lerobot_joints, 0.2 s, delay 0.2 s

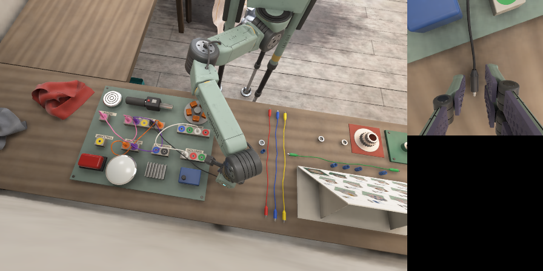R joints 48 106 -90 76 -78 98 140, 807 -113 51, -4 -9 -100, -93 37 0, 23. Torso joints 566. Base. Camera 932 -192 772, -35 -1 -94, -12 99 4
{"j1.pos": 47.7, "j2.pos": 106.1, "j3.pos": -90.4, "j4.pos": 75.7, "j5.pos": -77.9, "j6.pos": 97.9, "j7.pos": 139.6, "grip.pos": 19, "t1.pos": 566.4, "forward.pos": 0.0, "left.pos": 0.0, "turn_left.pos": 0.0}

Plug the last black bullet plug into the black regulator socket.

{"j1.pos": 49.7, "j2.pos": 104.1, "j3.pos": -89.6, "j4.pos": 77.1, "j5.pos": -77.7, "j6.pos": 95.3, "j7.pos": 138.6, "grip.pos": 19, "t1.pos": 566.4, "forward.pos": 0.1, "left.pos": -0.1, "turn_left.pos": 0.0}
